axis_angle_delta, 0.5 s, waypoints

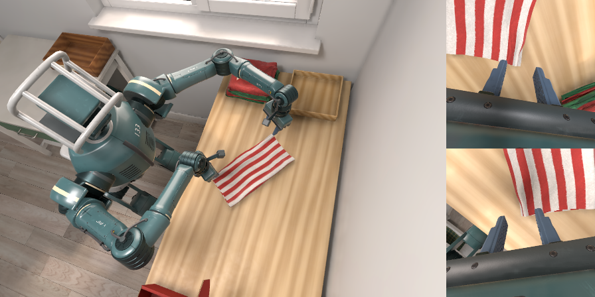R 346 92 104, 4 25 -97, 87 -49 -9, 45. L 495 351 105, -19 -12 -97, -85 51 11, 43. Base. Camera 661 -157 1045, -30 33 -89, 90 42 -14

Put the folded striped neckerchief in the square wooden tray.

right position: 5.7 -4.6 0.1; rotation: 0.24 0.00 0.97 31.6
left position: -3.9 -3.8 1.1; rotation: 0.10 -0.04 0.99 22.6
base: 0.0 0.0 0.0
